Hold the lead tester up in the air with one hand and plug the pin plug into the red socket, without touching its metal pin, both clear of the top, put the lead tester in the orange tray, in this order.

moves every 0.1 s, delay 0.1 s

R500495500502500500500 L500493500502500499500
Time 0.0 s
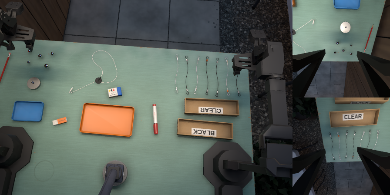C573 R595718343500600499400500507066 L383717367499600499400500507066

R490493500503501501500 L504491496504508499500
R475491499506504502500 L510489490507521499500
R456491499507507504500 L517491484508536499500
R441491498508510505500 L521491480510548500500
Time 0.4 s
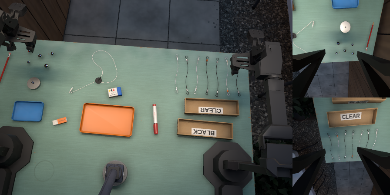C573 R590719343499600500401498511066 L385718366499600501403499524066

R431498499505512507500 L522495479510555501500
R424508502502513508500 L523499480510558502500
R420512504501514509500 L522502480509560503500
R418512506500515510500 L522504481509560503500
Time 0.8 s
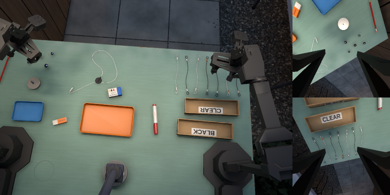C573 R568720344491600504404491526066 L392721360500600507435494576066

R418512505500516510500 L521505482509560504500
R419512504500517511500 L520506483509560504500
R420513504499518511500 L519507483509560504500
R420514503497519512500 L519508484509561505500
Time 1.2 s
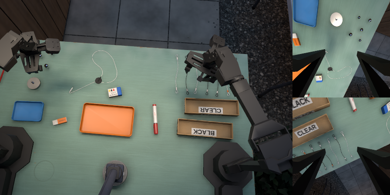C573 R545726344482598504413482545066 L399726356501599512497488599066

R420516503495520512500 L519509485510561505500
R419517502494521513500 L519511486510560506500
R419518502493522513500 L518512487510560506500
R419519501491523513500 L517512488511560506500
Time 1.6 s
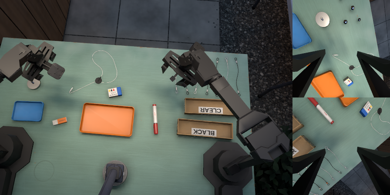C573 R521732344472596502429477566066 L405733351503598517560484578066

R420522501488525513500 L516513488511560506500
R421525501486526513500 L515515488511560507500
R425527502483527512500 L514521489510559508500
R429528502482527511500 L513530490508559509500
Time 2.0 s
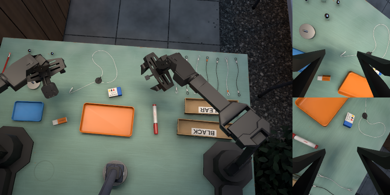C573 R498741344461592497453483587066 L409741348507597521597488522066

R436528502483524509500 L512535491507556509500
R443526502486519508500 L512537492507551509500
R451523502490513506500 L512538492506540507500
R459519502 L512537492505528505500
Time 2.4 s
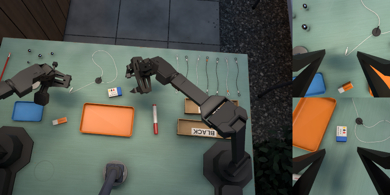C573 R481752343453588491476497597066 L413751346511597523594498465066

R470512502498504503500 L509531493503516503500
R480504502 L506520495
hold
hold
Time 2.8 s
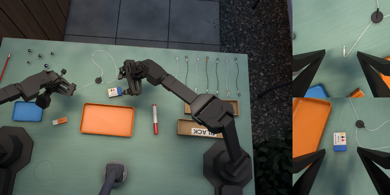C573 R475757343452587490479500598066 L415759344512596524588501453066

R494494503 L501502499500501500460
R492500501501500501500 L501507497500499498460
R489508500 L501513494500496496460
R487515499501501500500 L500518493499494494467
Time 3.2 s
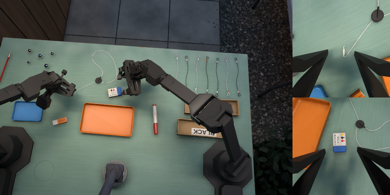C573 R474759343453588489479501598066 L415760344513596524589500454045

R487518498501501500500 L500520494499494494500
R489519497500501500500 L499520496499495496500
R492519497500500500500 L499518498
R494515498 L499514499
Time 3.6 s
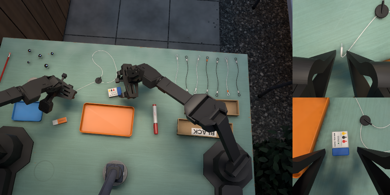C573 R472766342454588489480502598066 L415766342516596524591495459021

R495511499 L498511500
L498507500
hold
R498498499
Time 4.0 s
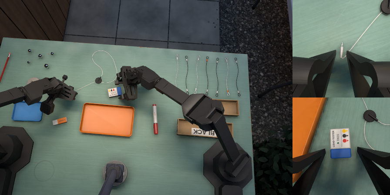C573 R471770342454588489480502598066 L415769342516596524591495460021

R498497499
R498497499500500501460 L500501501501500500479
R498497499500500501460 L501503503500500500500
R498497499500500500460 L503504504
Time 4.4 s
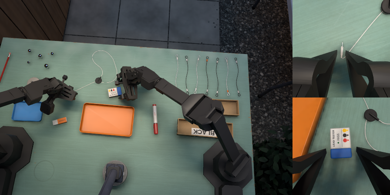C573 R471770342454588489480502598054 L415769342516596524591495460008

R498497499500499500460 L504504504
R498496499500499500460
R498496500501499501490
R498496500501500501490
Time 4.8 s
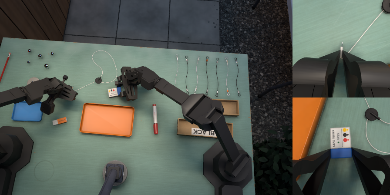C573 R472770341455589488480503598039 L415770342516596524591495459003

R498496500501500501490
hold
hold
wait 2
L503503504500499500510
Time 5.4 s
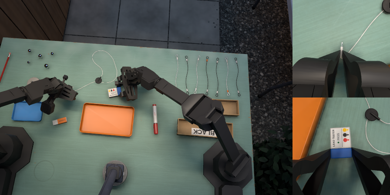C573 R471771341455588489480502598039 L415770342516596524591495459003

L503503504500499500509
hold
L505500503
hold
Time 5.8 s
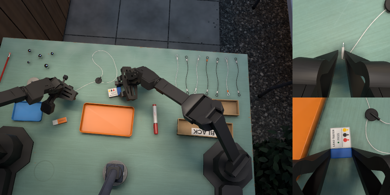C573 R471771341455588489480502598039 L415770342515596524592495460012

hold
L504500503500500499488
hold
hold
hold
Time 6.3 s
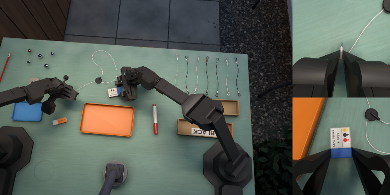C573 R471771341455588489480502598039 L416770342516596523591495460004

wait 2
R495476501502500502500 L504479506499490495500
R492458501504500504500 L506461507496479490500
R490448500 L508451507491465485500
R487441500 L511449507488455482500
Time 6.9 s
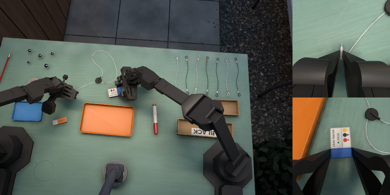C573 R472770341456589488480504598039 L416768342516597521595491471004

R486437501506500506500 L511455507484449482500
R486440500506501506500 L512462506481446482500
R486442498 L512471506479445485500
R485443497506502505500 L514478507476445486500
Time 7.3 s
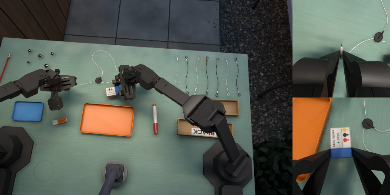C573 R469762340455589489481503598039 L418758342522597512593476529004

R484444496506502505500 L516480508475445487500
R483445496507502505500 L519482510473446488500
R483447496507502506500 L521481511472446488500
R483449496506502506500 L524480512471447488500
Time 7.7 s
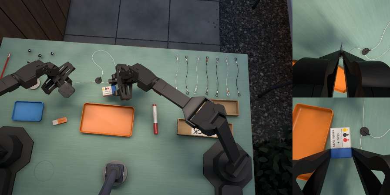C573 R466755338455589492484501599039 L422754344530595501555482582004

R483450495506502506500 L527481512470448488500
R483452495506502506500 L530482513469448489500
R483453495506502506500 L532483513467449489500
R483456495 L532483513466450489500
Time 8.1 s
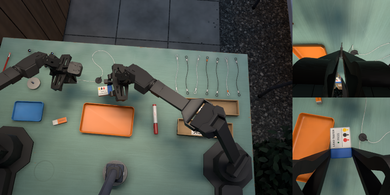C573 R463751337455589495487499599039 L429749346544590491499510599004

R484468496504502505500 L532484513464452489500
R485481497502502503500 L532485512463453489500
R485486497502502503500 L531487510461455489500
R485489498503502503500 L529488508460457489500
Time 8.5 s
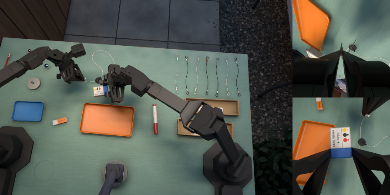C573 R459747335453588497489497599039 L439746349559579485453549574004

R486491498 L525492505461460490500
R486489498503502503500 L521493503464464491500
R487489498 L518487498471471491500
R488489498 L514481493478478491500
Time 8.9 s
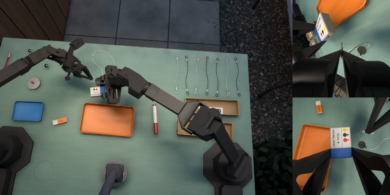C573 R456747334453588499491496600039 L446744350573566483438575523004

R490490499502501503500 L510481493486486493500
hold
hold
hold
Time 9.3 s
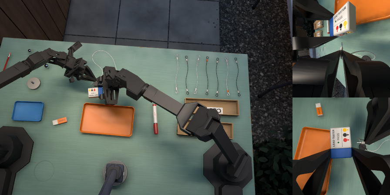C573 R454747333453588500492496600039 L449744348579559483440580500004

R497491504501505501500 L501483501503499497500
R498491507501509501500 L499483502
R498491508501509501500 L499483503503498497500
hold
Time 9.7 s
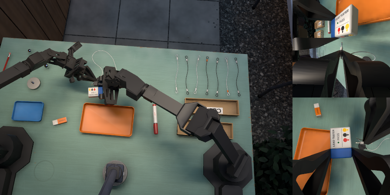C573 R455747334454589502498496600039 L449744348579559484440580499004

R497490504
L499483502
R496490502
hold
L500483501504500497500
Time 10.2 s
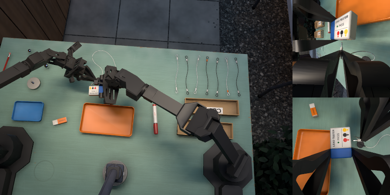C573 R455747335454589504500496600039 L448744349579559484440580498004

L501483500505501497500
L502483498506502497500
L503483498
L503483497
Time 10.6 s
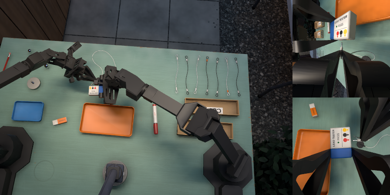C573 R455747335454589504500496600039 L449744349579559484440580500004

L502482495503502497500
L502481493502503497500
R498490504501501502500 L502481492502504497500
R499490507501502502500 L504481491
